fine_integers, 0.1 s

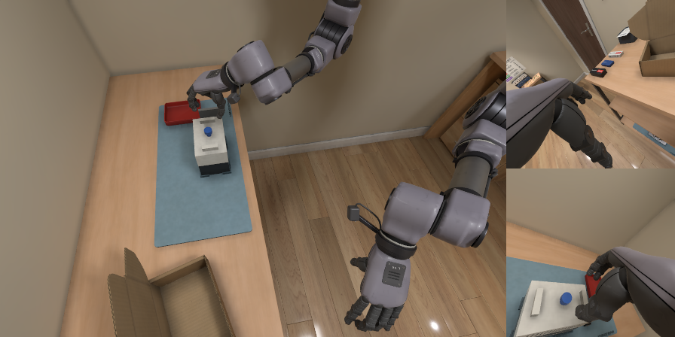R 460 -394 221, 7 -14 -99, 33 -93 15, 58, tips 15 10 125, 24 83 126, 5 83 125, -11 40 66, -27 37 60. L 599 164 162, 10 -3 -99, -90 -43 -7, 96, tips 15 12 123, 26 -105 124, 5 -106 125, -16 -106 122, -40 -102 103. Base. Camera 782 39 749, -41 -33 -85, -63 77 0
46047,-39446,22124,29487,5076,741,5778,1523,1003,12457,2372,8257,12564,500,8304,12532,-1131,4025,6627,-2699,3738,5985,59915,16423,16229,-26361,16575,-1586,9600,1502,1195,12309,2592,-10540,12444,500,-10617,12530,-1612,-10638,12166,-3972,-10202,10319,0,0,0

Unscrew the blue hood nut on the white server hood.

46866,-39347,20513,30415,268,312,4898,1523,1203,12457,2372,8157,12564,500,8104,12532,-1125,3954,6660,-2686,3741,5976,59916,16407,16223,-26374,16588,-1581,9600,1500,1195,12310,2592,-10540,12445,500,-10616,12531,-1612,-10638,12166,-3972,-10201,10319,6,-4,1
